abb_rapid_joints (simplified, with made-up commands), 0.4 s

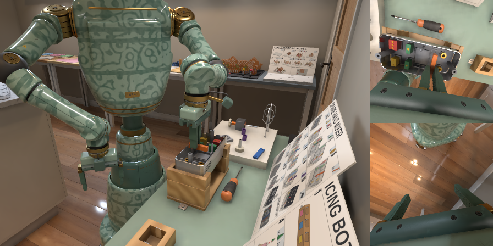R joints 71 25 -119 88 -131 62 -120, 387 -140 774, 0 0 -100, 0 100 0, 110. L joints 56 15 -46 74 94 -132 -47, 533 142 962, -1 -1 -100, 73 -69 0, 9. Torso joints 412. Base. Camera 1118 -67 1283, -88 27 -38, 29 96 0
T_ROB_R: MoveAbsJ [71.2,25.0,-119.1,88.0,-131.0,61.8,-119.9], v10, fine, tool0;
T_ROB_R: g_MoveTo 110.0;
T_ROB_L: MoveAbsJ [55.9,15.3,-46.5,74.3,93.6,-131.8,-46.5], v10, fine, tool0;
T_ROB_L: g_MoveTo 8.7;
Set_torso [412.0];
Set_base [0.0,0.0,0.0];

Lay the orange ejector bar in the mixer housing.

T_ROB_L: MoveAbsJ [53.1,14.7,-46.2,72.1,86.8,-125.4,-52.4], v80, fine, tool0;
T_ROB_L: g_MoveTo 0.0;
Set_base [-0.1,0.0,0.0];
